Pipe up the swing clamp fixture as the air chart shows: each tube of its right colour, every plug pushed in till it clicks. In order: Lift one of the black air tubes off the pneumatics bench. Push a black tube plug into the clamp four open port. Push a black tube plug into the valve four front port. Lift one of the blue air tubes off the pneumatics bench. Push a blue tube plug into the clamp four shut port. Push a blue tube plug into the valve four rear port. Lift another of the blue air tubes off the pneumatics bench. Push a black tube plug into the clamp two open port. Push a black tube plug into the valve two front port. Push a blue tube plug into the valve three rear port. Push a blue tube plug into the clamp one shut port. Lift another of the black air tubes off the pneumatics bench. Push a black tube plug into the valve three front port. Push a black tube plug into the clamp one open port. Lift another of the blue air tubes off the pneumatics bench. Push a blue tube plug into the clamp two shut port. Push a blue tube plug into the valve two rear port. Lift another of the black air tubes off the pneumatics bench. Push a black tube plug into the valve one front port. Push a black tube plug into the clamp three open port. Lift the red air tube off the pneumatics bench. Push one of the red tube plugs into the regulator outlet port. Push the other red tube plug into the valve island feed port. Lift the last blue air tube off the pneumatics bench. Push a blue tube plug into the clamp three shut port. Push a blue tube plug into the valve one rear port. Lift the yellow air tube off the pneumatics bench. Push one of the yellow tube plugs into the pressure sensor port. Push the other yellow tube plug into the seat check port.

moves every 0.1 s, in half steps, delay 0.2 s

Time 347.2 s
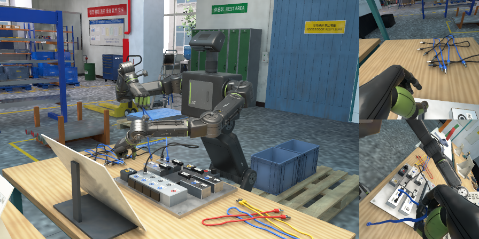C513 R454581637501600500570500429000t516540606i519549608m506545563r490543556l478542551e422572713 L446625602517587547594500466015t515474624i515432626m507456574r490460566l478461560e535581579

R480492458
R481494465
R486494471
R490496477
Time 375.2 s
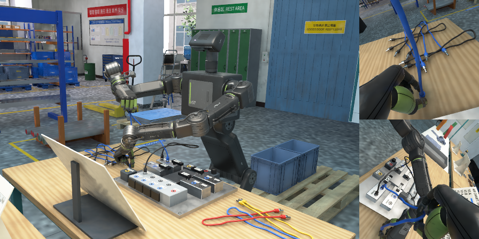C513 R443581620500600500570500429000t516540606i519549608m506545563r490543556l478542551e424570699 L444643625528593525579493439003t515466626i516440627m507457574r490459566l478461559e522584592

Lt502479492i504520492
Lm500500497r500500497l501500497
Lm500500497r500500497l500500498
Lt503481493m500500497l500500498
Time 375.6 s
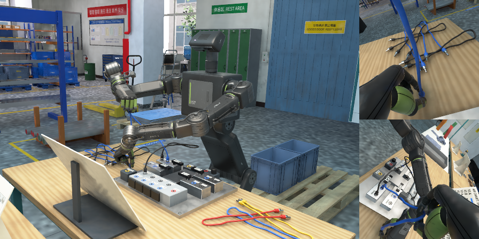C513 R443581620500600500570500429000t516540606i519549608m506545563r490543556l478542551e424570699 L444643625528593525579493439001t515464624i518441625m507457571r490459563l479461557e522584592

Lm500500497r500500497l500500498
R505498504 L503494499
R511498517 L498480493t505481493m500500497r500499497l500499498
R519494529 L496466483
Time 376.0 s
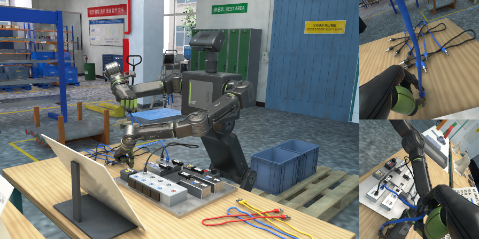C513 R443581620500600500570500429000t516540606i519549608m506545563r490543556l478542551e424570699 L444643625528593525579493439000t514464624i520441626m507456567r490460560l479460554e522584592

R535482531 L495454468502494501500t506481493m500500497l500499498
R551470522 L495448453504488501500m500499498r499499498
R559462502 L497448441504480500500
R561462481 L498452433507474498500
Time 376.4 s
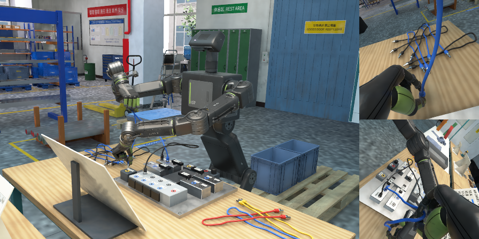C513 R448579625500600500570500429000t516540606i519549608m506545563r490543556l478542551e423570702 L442636620527593526581493442000t514464624i520441626m507456564r490459557l478459552e522580589

R557470464 L501458430507472498500t506481493m500499499r500499499l500499499e516474474
R549478452 L502464428507472498500
R537486448 L506470425508472501500
R528490449 L510474424508472501500
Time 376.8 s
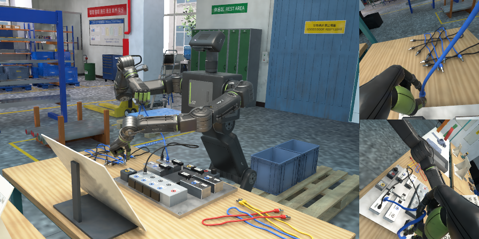C513 R460572620500600500570500429000t516540606i519549608m506545563r490543556l478542551e426565692 L441626606522591535590495457001t516464624i520441625m507455563r490458556l478459551e526575583

R525494452 L518480426506472500500t506480493
R526498456 L524484426506470500500
R530500460 L535490428508470501500
R531502465 L541492432507472503500
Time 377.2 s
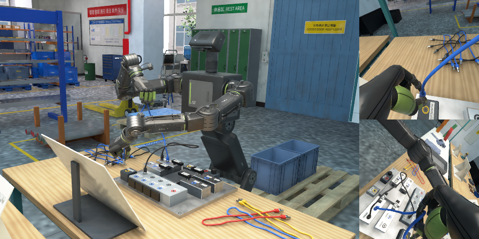C513 R466570609500600501570500429000t516540606i519549608m506545563r490543556l478542551e430563682 L443622589513589544597497478002t517465624i520441626m507455562r490457555l478458550e534574577

R528502468 L547494435506472502500e562500468
R520500471 L550494438506472502500
R516502474 L550496442507472503500
R513504477 L549498446507474503500
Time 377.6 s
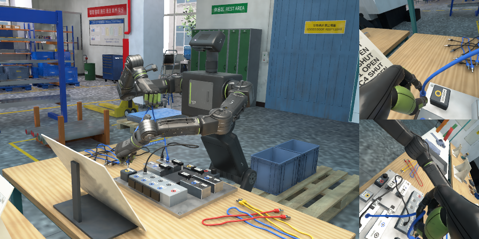C513 R472571600500600500570500429000t516540606i519549608m506545563r490543556l478542551e434562675 L452620572500586551600499502002t517465624i520441626m507455562r490457555l478458550e548575570

R510504480 L541496454506482502500
R508502486 L533496465502490501500
R505500493 L517498483t506480492
L503498497500498500500
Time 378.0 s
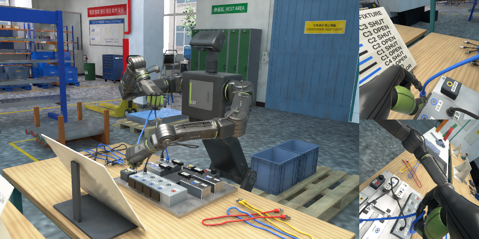C513 R475572594500600500570500429000t516540606i519549608m506545563r490543556l478542551e436562672 L461620562491584554599500516002t518465624i520441626m507455562r490457555l478458550e559576567

L499498504
hold
hold
hold
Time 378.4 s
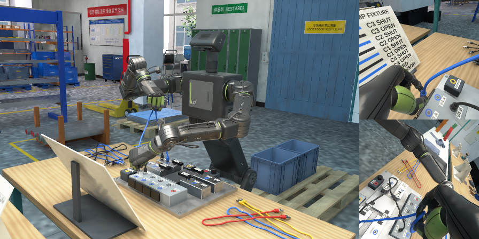C513 R475572594500600500570500429000t516540606i519549608m506545563r490543556l478542551e437562671 L461620561490584554599500517002t520465624i520441626m507455562r490457555l478458550e560576567

R500498504 L500496504
R498498506
L499496504
hold
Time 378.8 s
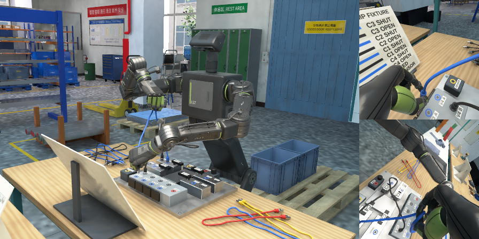C513 R475572594500600500570500429000t516540606i519549608m506545563r490543556l478542551e437562671 L461620561490584554599500517002t520465624i520441626m507455562r490457555l478458550e560576567

hold
hold
R499502502 L494502526504500501500
R496506499 L488510547506500502500
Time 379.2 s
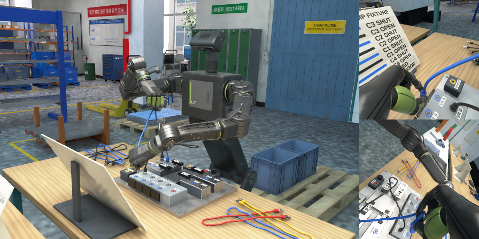C513 R475572594500600500570500429000t516540606i519549608m506545563r490543556l478542551e437562671 L461620561490584554599500517002t520465624i520441626m507455562r490457555l478458550e560576567

R493512497 L488518553507500505500e499516504
R491516496 L489524550507500505500t502480493e500514504
R490518494 L493526534505500504500e495520507
R490518494 L495524518503500503500
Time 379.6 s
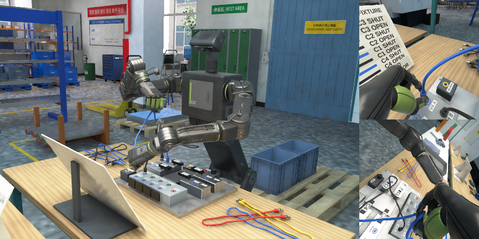C513 R473575593500600500570500429000t516540606i519549608m506545563r490543556l478542551e437563671 L459624571488581558599502517002t521465624i520441626m507455562r490457555l478458550e561579567

R494510498 L500514506
hold
hold
R500498504
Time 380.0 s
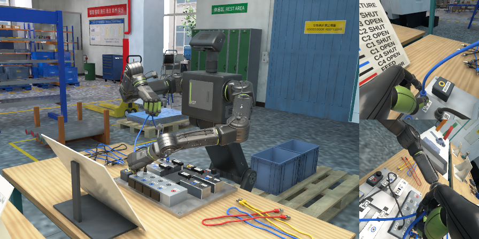C513 R472578592500600500570500429000t516540606i519549608m506545563r490543556l478542551e437564671 L458628573487580559598503517002t520465625i520441626m507455562r490457555l478458550e560582568

hold
hold
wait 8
Lt501480492
hold
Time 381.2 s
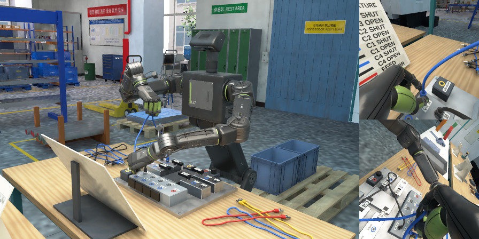C513 R472578592500600500570500429000t516540606i519549608m506545563r490543556l478542551e437564671 L458627573487580559598503517002t520465625i520441626m507455562r490457555l478458550e561582568

hold
hold
L500500500
L499502497
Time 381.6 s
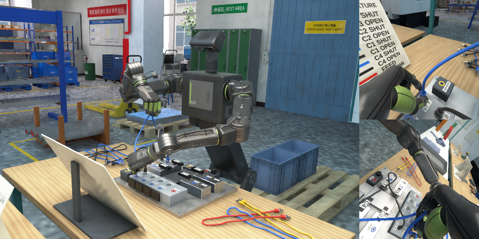C513 R472578592500600500570500429000t516540606i519549608m506545563r490543556l478542551e437564671 L458627573487580559598503517002t519465624i520441626m507455562r490457555l478458550e561582568

hold
L499502502
L501508503
L501512503
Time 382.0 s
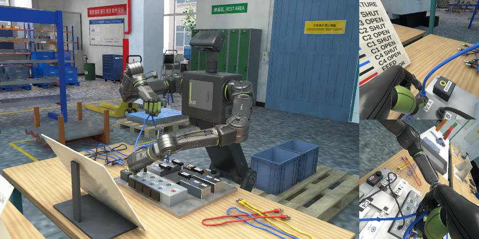C513 R472578592500600500570500429000t516540606i519549608m506545563r490543556l478542551e437564671 L458628572487580559598503517002t519465624i520441626m507455562r490457555l478458550e560582569

L503510503
hold
hold
hold
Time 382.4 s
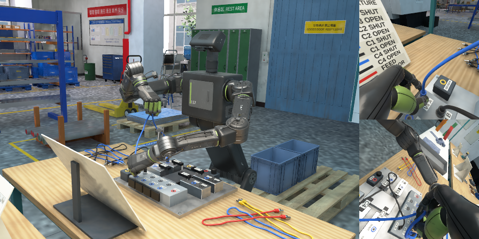C513 R472578592500600500570500429000t516540606i519549608m506545563r490543556l478542551e437564671 L458630572487580559598504517002t520464624i520441626m507455562r490457555l478458550e560583569

L501502503
Lt501477491i501524489m500500501r500500501l500500501
L501506503t503464481i504536479
L501510503t503459476i507540474
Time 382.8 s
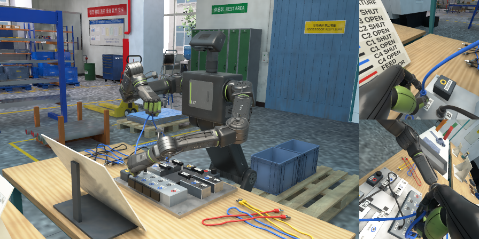C513 R472578592500600500570500429000t516540606i519549608m506545563r490543556l478542551e437564671 L458630572487580559598504517001t520464624i516441625m507455563r490457556l478458551e560583569

L503510503t503459476
L503510503
Lt500460477m500500499r500499499
hold
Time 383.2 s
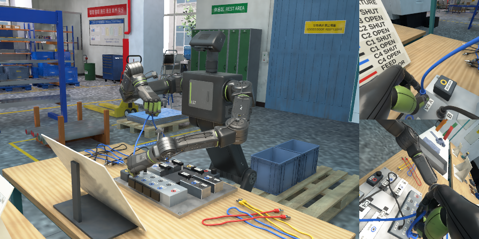C513 R472578592500600500570500429000t516540606i519549608m506545563r490543556l478542551e437564671 L457630572486580559598504517000t523462624i516441625m507455563r490457556l478458551e559584569

L505502504
L505498504t498470485i507533483
L503498503t499489496i502513496
Lt501501500i500499500
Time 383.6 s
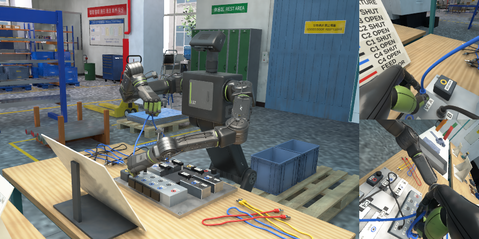C513 R472578592500600500570500429000t516540606i519549608m506545563r490543556l478542551e437564671 L457630572487580559598504517000t523462624i516440625m507455562r490457556l478458551e560583569

L503498503t501503500i500498500
Lt500504500i500496500
Lt495507500i499495500m500500502r500500503l501502503
Lt492506500i499497500m500502507r500502506l500501503
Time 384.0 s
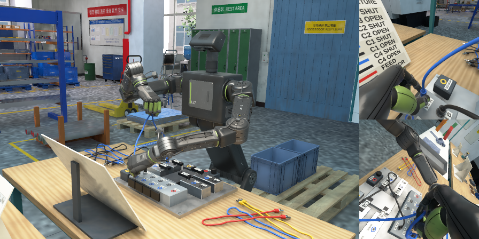C513 R472578592500600500570500429000t516540606i519549608m506545563r490543556l478542551e437564671 L458630572487580559598503517006t523467624i516437625m507455562r490457556l478458551e560583569

Lt494503500i500499500m500501505r500503507l500501504
L500494504t496501500i500501500m500501507r500501504
L501480509500500496500m499500505r500500502
L503468510498500493500m499500505r500500502l501500502
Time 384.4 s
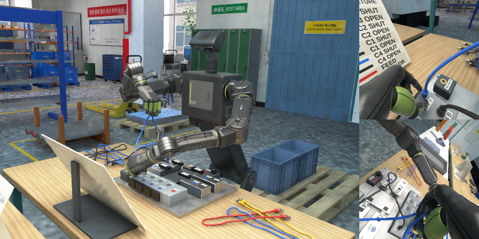C513 R472578592500600500570500429000t516540606i519549608m506545563r490543556l478542551e437564671 L458630572487580559598503517011t516471624i515435626m507456569r490459563l478460556e560583569

L503474508
Lm500500502r500500502
L501496503r500501501l500500501
Lt500496500i501506500r500501501l500501502
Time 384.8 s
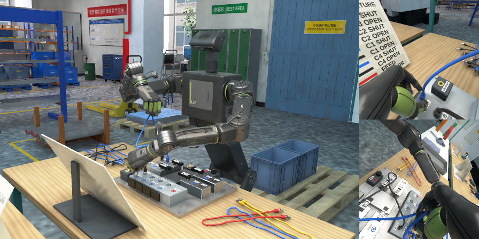C513 R472578592500600500570500429000t516540606i519549608m506545563r490543556l478542551e437564671 L458626573490581558599500517011t515472624i515435626m506457574r490459565l478460558e560580568

hold
Li501506500
Lt499497500i500506500
Lt499497500i500506500
Lt500497500i500502499
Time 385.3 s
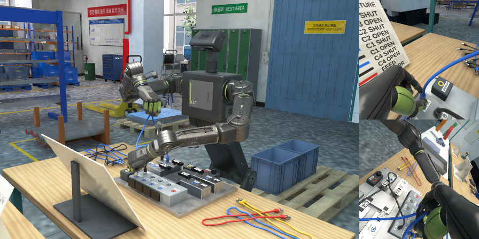C513 R472578592500600500570500429000t516540606i519549608m506545563r490543556l478542551e437564671 L458626573490581558599500517004t515468624i516441626m506457574r490460566l478461559e560580568

Lt500496500i500499499
Lt500496500
Lt500496500
Lt500498500
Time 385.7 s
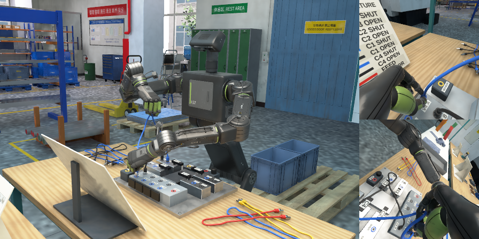C513 R472578592500600500570500429000t516540606i519549608m506545563r490543556l478542551e437564671 L458626573490581558599500517000t515464624i516444625m506457574r490460566l478461559e560580568

L501500503t501494498i501506498m500500499r500500499l501500499
L501506503m500500497r500499498l501500498
L500512504t500494498i501507498r500500497
L500518504498500499500t500495498i501506498m500500497r500500497l500500498
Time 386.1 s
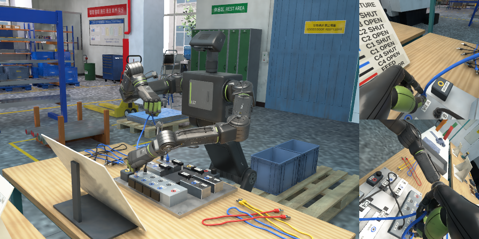C513 R472578592500600500570500429000t516540606i519549608m506545563r490543556l478542551e437564671 L458626573490581558599500517000t516460624i516445624m506456574r490460565l479461559e560580568

L503522503t500494498i501507498m500500497r500499498l500499498
L503524503i501505498
L503526503t498496499i500503499m500500499
Lm500500501
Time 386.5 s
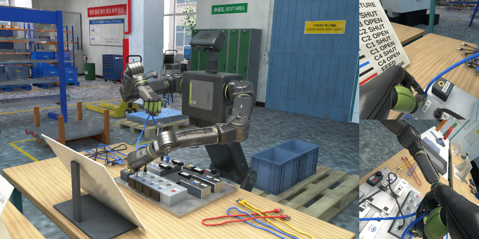C513 R472578592500600500570500429000t516540606i519549608m506545563r490543556l478542551e437564671 L458627573489581558598502517000t519460623i517447624m506456570r490459562l479460556e560581568

Li501503499r500500501l500501501
L502496505t498499501i500500501m500500505r500501504l500501504
Lt499504501
Lt499504501i500502501
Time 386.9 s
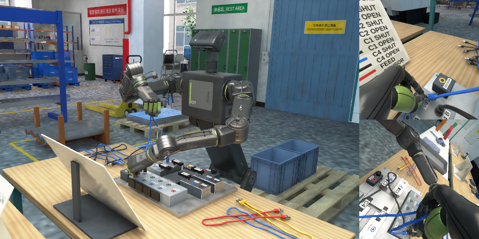C513 R472578592500600500570500429000t516540606i519549608m506545563r490543556l478542551e437564671 L458630573490581558599500517000t516459624i517446625m506456571r490459563l479461557e560583569

Lt499499500i500504500
Lt501480492i503517492m500500498r500500499l500500499
Lt504463481i507532480m500500497r500500497l501500497
Lt505463480i507532479r500500498l501500498
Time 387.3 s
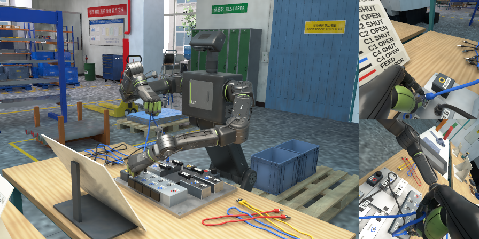C513 R472578592500600500570500429000t516540606i519549608m506545563r490543556l478542551e437564671 L458630573490581558599500517000t515459624i517449625m506456574r490460566l479461559e560583569

Lt504479489i504518489
L501496503t503505499i500495499m500500502r500500502l500500502
L501496503t502519501i498482501
Lt501519501i499482502
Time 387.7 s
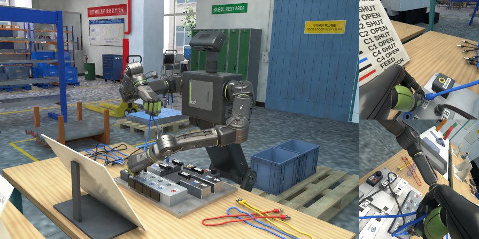C513 R472578592500600500570500429000t516540606i519549608m506545563r490543556l478542551e437564671 L458630573490581558599500517000t513456623i517448624m506456572r490460564l479461558e560582569

Lt500514501m500500501
Li499495501
Lt500501500
Lt500500501
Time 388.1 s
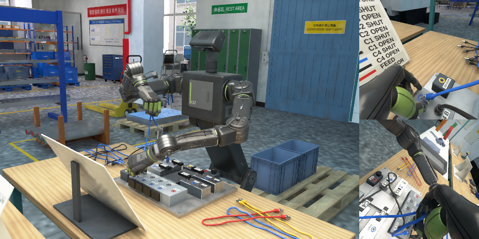C513 R472578592500600500570500429000t516540606i519549608m506545563r490543556l478542551e437564671 L458630573490581558599500517017t515475623i516430626m506456574r490460566l479461559e560582569

Lt500499501
L501496503
L499492502
L497490501
hold
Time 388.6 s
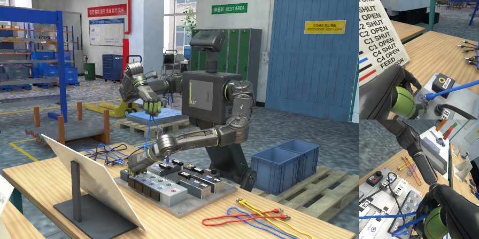C513 R472578592500600500570500429000t516540606i519549608m506545563r490543556l478542551e437564671 L458630573490581558599500517017t515475624i515429626m506456574r490460566l479461559e560582569

hold
L500496504
Lt500499500
hold
L501498503
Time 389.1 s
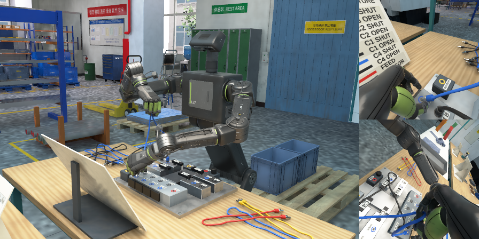C513 R472578592500600500570500429000t516540606i519549608m506545563r490543556l478542551e437564671 L458629573490581558599500517016t515474624i515429626m506456574r490460566l479461559e560582569

R500496504
R502490505
R504484506
R506480507
R506482507
R506482507
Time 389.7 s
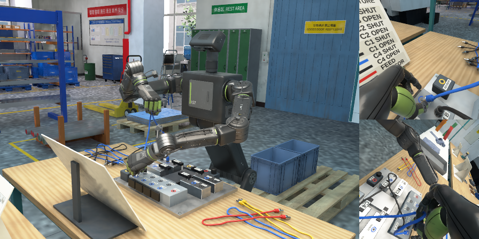C513 R472576592500600500570500429000t516540606i519549608m506545563r490543556l478542551e437563671 L458629573490581558599500517016t515474624i515429626m506456574r490460566l479461559e560582569

R506484507
hold
hold
hold
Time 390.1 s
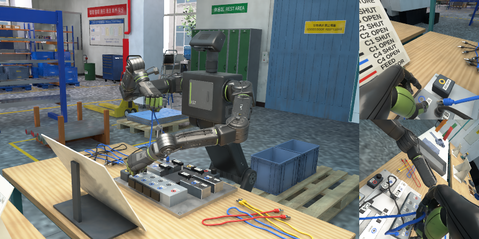C513 R474573593500600500570500429000t516540606i519549608m506545563r490543556l478542551e437562671 L458629573490581558599500517016t515474624i515429626m506456574r490460566l479461559e560582569

hold
hold
hold
hold
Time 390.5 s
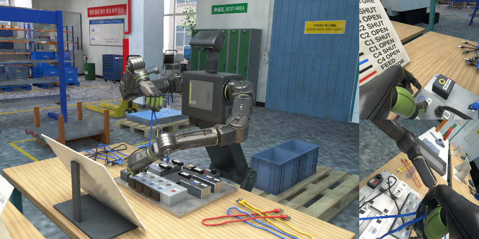C513 R474573593500600500570500429000t516540606i519549608m506545563r490543556l478542551e437562671 L458629573490581558599500517016t515474624i515429626m506456574r490460566l479461559e560582569

hold
hold
hold
hold
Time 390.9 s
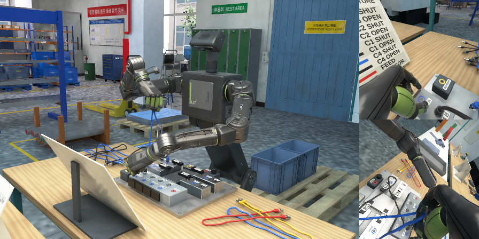C513 R474573593500600500570500429000t516540606i519549608m506545563r490543556l478542551e437562671 L458629573490581558599500517016t515474624i515429626m506456574r490460566l479461559e560582569

hold
hold
hold
hold
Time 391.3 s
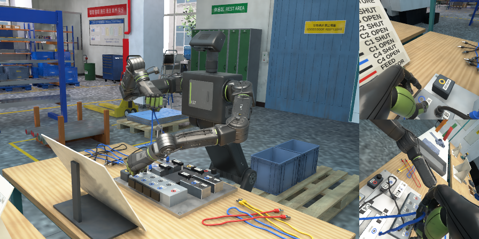C513 R474573593500600500570500429000t516540606i519549608m506545563r490543556l478542551e437562671 L458629573490581558599500517016t515474624i515429626m506456574r490460566l479461559e560582569

hold
hold
hold
R486498509 L498480493
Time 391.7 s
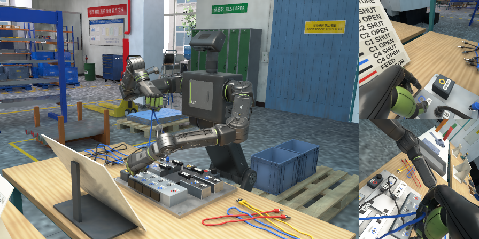C513 R474573593500600500570500429000t516540606i519549608m506545563r490543556l478542551e437562671 L458629573490581558599500517016t515474624i515429626m506456574r490460566l479461559e560582569

R468500516 L492460486500502500500
R460502521 L476452495498510499500
R458504525 L461456513496518499500
R459504527 L455466532494522498500
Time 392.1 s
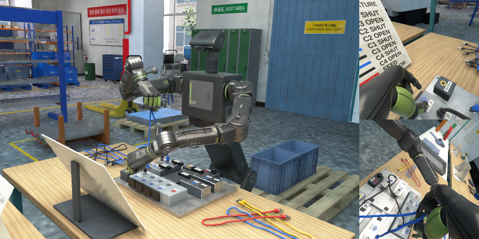C513 R469573595500600500570500429000t516540606i519549608m506545563r490543556l478542551e435562674 L457624571491581558599500516016t515474624i515429626m506456574r490460566l479461559e556579569

R461504528 L457480545494522500500
R465502529 L464492555494522500500
R468502533 L472502560494522500500
R468504533 L480508563496522500500e463496522
